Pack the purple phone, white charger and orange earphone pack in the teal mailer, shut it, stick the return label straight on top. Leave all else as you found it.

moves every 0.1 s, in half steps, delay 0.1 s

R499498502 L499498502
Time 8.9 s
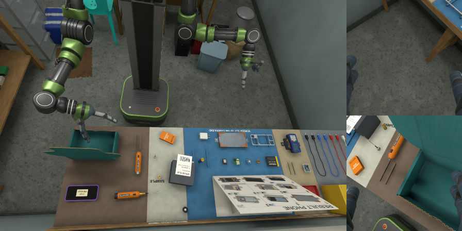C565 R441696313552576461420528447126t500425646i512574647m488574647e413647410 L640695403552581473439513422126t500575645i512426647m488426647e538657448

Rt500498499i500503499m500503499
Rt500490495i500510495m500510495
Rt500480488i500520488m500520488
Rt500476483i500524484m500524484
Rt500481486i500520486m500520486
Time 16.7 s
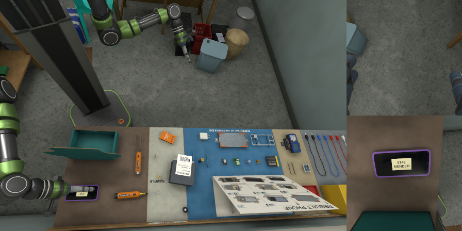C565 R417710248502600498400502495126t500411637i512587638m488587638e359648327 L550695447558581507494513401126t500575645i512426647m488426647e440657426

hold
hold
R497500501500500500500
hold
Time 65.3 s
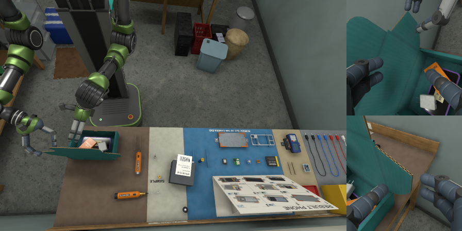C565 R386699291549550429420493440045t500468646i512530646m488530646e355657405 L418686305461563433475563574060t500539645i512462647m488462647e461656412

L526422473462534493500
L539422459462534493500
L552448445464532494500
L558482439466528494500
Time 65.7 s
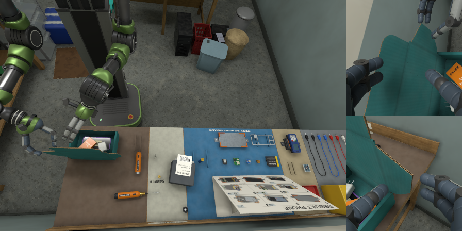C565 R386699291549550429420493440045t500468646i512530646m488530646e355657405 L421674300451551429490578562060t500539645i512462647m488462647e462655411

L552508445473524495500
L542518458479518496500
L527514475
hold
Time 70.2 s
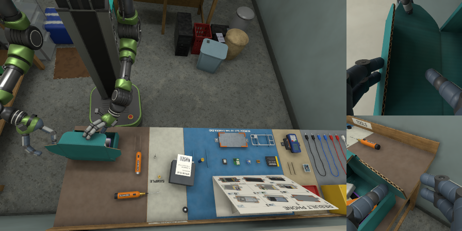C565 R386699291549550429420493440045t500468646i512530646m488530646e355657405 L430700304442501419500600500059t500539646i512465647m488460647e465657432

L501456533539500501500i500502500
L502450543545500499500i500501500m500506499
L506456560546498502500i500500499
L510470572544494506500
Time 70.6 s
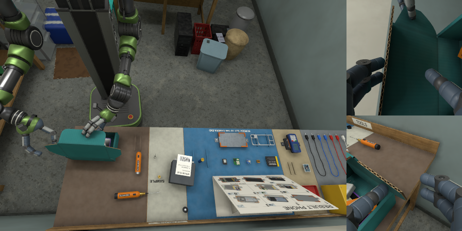C565 R386699291549550429420493440045t500468646i512530646m488530646e355657405 L430695308442514420500598518057t500539646i512465647m488464646e465657435

L529484560541488513500i500497500m500502500
L548494536539482521500m500501500
L570500512536480525500m500500499
L582500496535478526500i500498500m500497500
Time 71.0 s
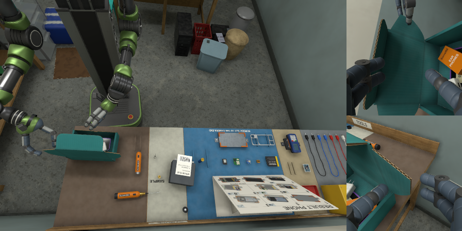C565 R386699291549550429420493440045t500468646i512530646m488530646e355657405 L433692317444530422493591540057t500539646i512464646m488466646e465657440

L593502486535476526500m500496500
L595502483537476527500
L594504478537476527500
L588504474538478526500
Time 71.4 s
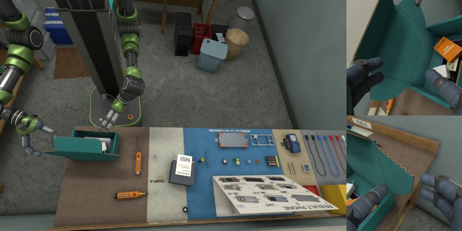C565 R386699291549550429420493440045t500468646i512530646m488530646e355657405 L447692316449537422475580555059t500539646i512462646m488463646e464657434

L580506469538478526500
L571506464537478527500
L560506459536478529500
L549508458535480531500
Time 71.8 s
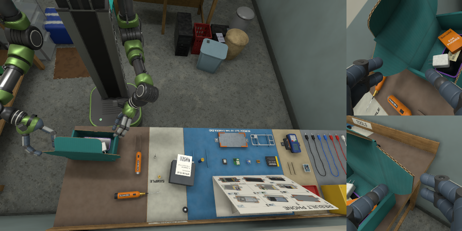C565 R386699291549550429420493440045t500468646i512530646m488530646e355657405 L460693311452546425457562565060t500539646i512462646m488462646e467657423

L535510454535480531500
L522510453532478532500
L510512450530478535500
L499512448527476536500
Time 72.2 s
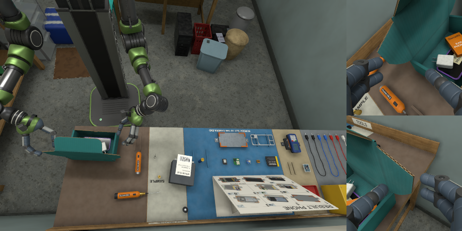C565 R387699291549550429420493440045t500468646i512530646m488530646e355657405 L467695303452552429441541570060t500539646i512462646m488462646e472655411

L492512448525478536500
L486512449521478534500
L485512456517482529500
L487510464512486522500
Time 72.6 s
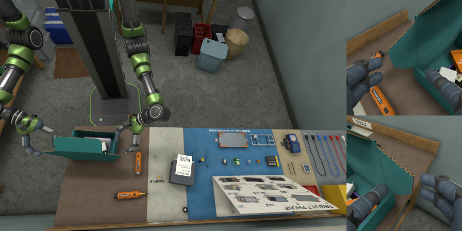C565 R387699291549550429420493440045t500468646i512530646m488530646e355657405 L466697295450553431427518566060t500539646i512462646m488462646e476653402

L491506476
hold
hold
hold
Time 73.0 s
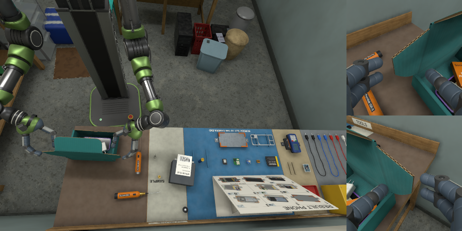C565 R387699291549550429420493440045t500468646i512530646m488530646e355657405 L464699290450552431422507562060t500539646i512462646m488462646e477651397

hold
R516498486509500501500 L480496483507502500500t500496500i500504500m500504500
R532496470516504500500 L462496467513502501500t500495500i500505500m500505500
R549494466517510499500 L444496466514498499500t500495500i500505500
R552498476514518499500 L442498476512490500500t500495500i500505500m500505500
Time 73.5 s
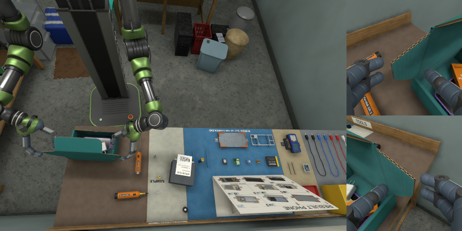C565 R388699289549553430420494440045t500468646i512530646m488530646e355657403 L462699288449553432422505563055t500536646i512464647m488465646e477650395

R542498493508526498500 L455498493507478500500t500497499i500502500m500502500
R524498507504532498500 L472496507503470502500t500493499i500505500m500504500
R512496515501536498500 L487496513501464503500t500498500i500501500m500501500
R505496515501540498500 L493496515499460502500t500496500i500504500m500503500
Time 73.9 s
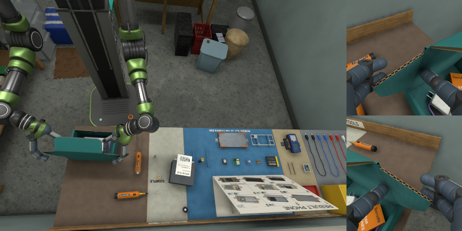C565 R395699286540557429413499450045t500468646i512530646m488530646e356657404 L455699285455557431417502556046t500531645i512468647m488468646e474651396

R504498512498540499500 L495498511499460502500t500502500i500499500m500500501
R505500510498540499500 L496498510499460502500i500499500m500501500
R505500510498540499500 L495500511499460502500t500503500i500499500m500501500
R504498512499540497500 L494498513499460502500
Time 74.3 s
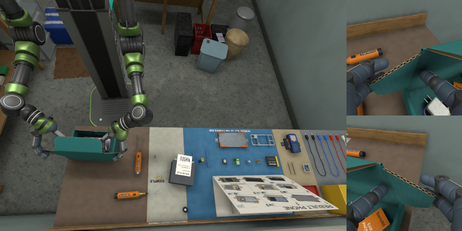C565 R396699288525557422405499469045t500468646i512530646m488531647e356657412 L454699286470557424407501537044t500530645i512470647m488468647e470654406

R506498513499540497500 L492498516499458502500
R508498514499540497500m500499500 L492498516497458501500m500502500
R508498514500542500500 L491498515498458499500m500503500
R511498513500542500500 L491498515500460500500t500501501
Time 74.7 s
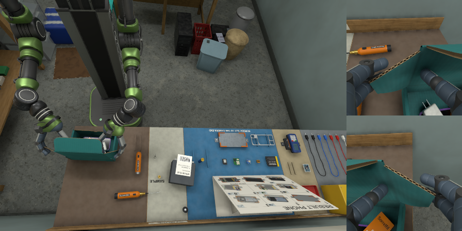C565 R396699289508557418400500490046t500468646i512530646m488531647e355657417 L454699288487557419401500516046t500532645i512469647m488468647e467656415

R511500513498542499500m500498500 L489498514499460502500
R513500513498540499500 L486498515499460502500
R515500514499540497500 L483498516499458502500
R521498515499538497500m500498499 L481498516497462501500m500502499
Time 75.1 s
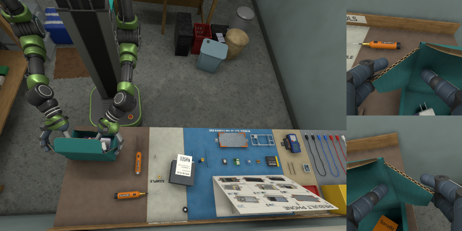C565 R397699291489557419401499513046t500468646i512531646m488531647e354657419 L453699290505557418400500494045t500532646i512469647m488469647e465657422

R531496522499524497500 L469498523t500501500
R542496528498506499500m500497499 L462498531497492501500
R539498528498488499500 L461498533500512500500
R530500528499474497500 L468500530502526501500
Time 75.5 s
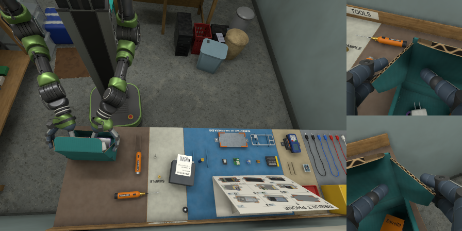C565 R401699294478557421404500527046t500469646i512530646m488532647e354657418 L449699293517557419402500479046t500532646i512469647m488468647e465657427

R519500523501468494500 L479500522501534506500
R510502518502464489500m500495499 L490502517503536511500m500504499
R503502511503466483500 L498502511504534517500
R498502508504466479500 L503504507505534522500m500505499
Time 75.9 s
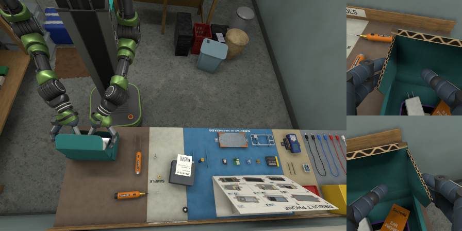C565 R405700298491558419401502512046t500468646i512530646m488532647e352657421 L445699297504558418400498494047t500532646i512469647m488468647e465657429

R494502506504468474500 L506504506506532525500t500499500
R492502505505468473500m500495500 L509504505508532526500m500505500
R492502505505470473500 L509504505508530526500
R493500503504472474500 L510504504507528523500
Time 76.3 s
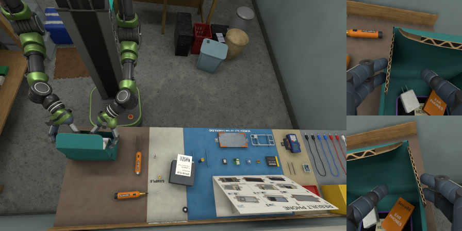C565 R405701299512560421401514495045t500468646i512530646m488531646e353657423 L445700298482559421402486511045t500532646i512469647m488469646e466657425

R493500503502476478500 L507504504506524520500
R494500501502480482500m500497500 L505502503504520517500
R496500502
Rm500498500
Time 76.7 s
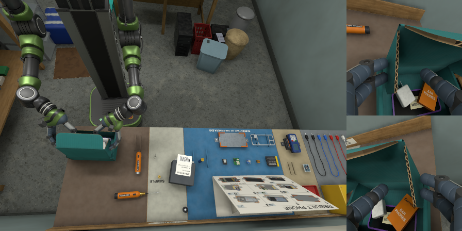C565 R404701299529559425405525483044t500468646i512530646m488529646e354657421 L446701298467559427406475523044t500531646i512469647m488470646e467657418

L501500503501502503500m500502500
hold
R499500502501500498500m500499500
Lm500501500
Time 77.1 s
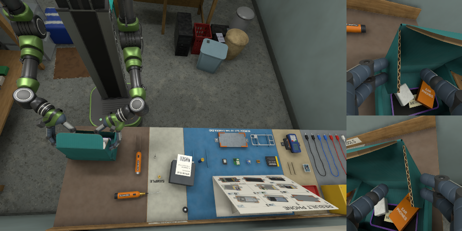C565 R404701299534558426406528479044t500468646i512530646m488529647e355657420 L447701298462558428408472526044t500531646i512469647m488471647e468656417

hold
hold
Rt500504500i500497500 Lt500496500i500503500
Rt500505500i500495500m500499500 Lt500494500i500505500m500501500
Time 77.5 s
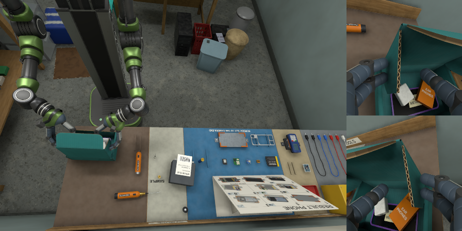C565 R404701299534558427407529479045t500468646i512530646m488530647e355657420 L447701298462558429408471526045t500531646i512469647m488470647e468656417

R502498501t500505500 Li500505500
Rt500505500i500495500 Lt500494500i500505500
Rt500505500i500496500m500499500 Lt500494500i500500499
Rt500505500i500500501m500499500 Lt500494500i500499500
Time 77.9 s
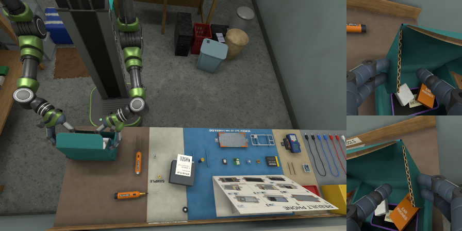C565 R404701299534558427407529479036t500475646i512526646m488530647e355657420 L447701298462558428408471526036t500524646i512473647m488470647e468656417

Rt500505500i500501500 Lt500494500
Rt500505500 Lt500494500
Rt500505500 Lt500494500m500501500
Rt500505500 Lt500494500
